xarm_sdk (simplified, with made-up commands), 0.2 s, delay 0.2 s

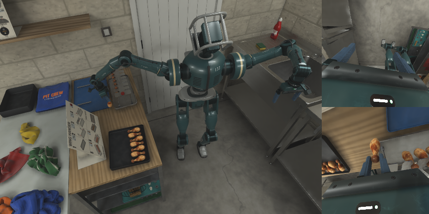R -18 -720 982, -4 21 -98, -97 -23 -1, 23. L 352 411 1171, 0 0 -100, 0 -100 0, 110. Base. Camera 1070 -349 1998, -68 2 -73, 9 99 -6
right.set_servo_cartesian([-18.0, -719.7, 981.6, -179.4, 12.0, -76.6])
right.set_gripper_position(179)
left.set_servo_cartesian([351.5, 410.9, 1170.9, 179.9, 0.0, 0.0])
left.set_gripper_position(850)
base.move(0.0, 0.0, 0.0)

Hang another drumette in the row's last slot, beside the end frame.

right.set_servo_cartesian([-95.0, -718.6, 981.5, -179.8, 12.0, -76.7])
right.set_gripper_position(172)
left.set_servo_cartesian([351.6, 410.7, 1170.9, 180.0, 0.0, 0.0])
